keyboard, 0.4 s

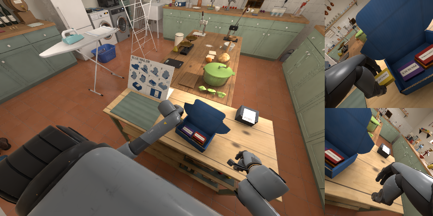R 368 584 116, 1 100 -1, 66 0 75, 33, tips 17 22 124, 26 72 124, 6 72 125, -13 40 67. L 98 611 399, 0 100 0, -62 0 -78, 34, tips 17 -19 124, 26 -70 124, 6 -70 125, -13 -42 57. Head 28 52. Camera 1502, 0 78 62, 100 0 0

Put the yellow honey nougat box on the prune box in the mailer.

R> x1 L> d66 f10 s45 e2 x15
